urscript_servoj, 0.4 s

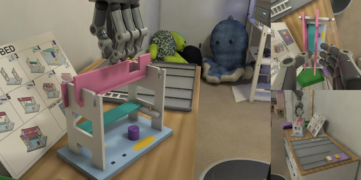R joints -39 46 -1 76 -18 71 -132, 571 401 272, -4 -1 -100, -86 51 3, 23, tips 0 -24 176, 30 22 178, 0 22 178, -30 23 178. Torso joints 835. Base. Camera 415 998 429, 16 -91 -39, -98 -18 1
servoj([-0.6729, 0.7971, -0.0211, 1.3306, -0.3083, 1.2342, -2.3056])
rq_move(217)
set_thumb([0.000, -0.024, 0.176])
set_index([0.030, 0.022, 0.178])
set_middle([0.000, 0.022, 0.178])
set_ring([-0.030, 0.023, 0.178])
set_torso([0.835])
set_base([0.000, 0.000, 0.0000])

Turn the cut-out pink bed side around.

servoj([-0.6403, 0.8354, 0.0071, 1.3602, -0.2584, 1.1355, -2.2968])
rq_move(216)
set_thumb([0.000, -0.025, 0.176])
set_index([0.030, 0.022, 0.177])
set_base([0.000, 0.000, -0.0001])
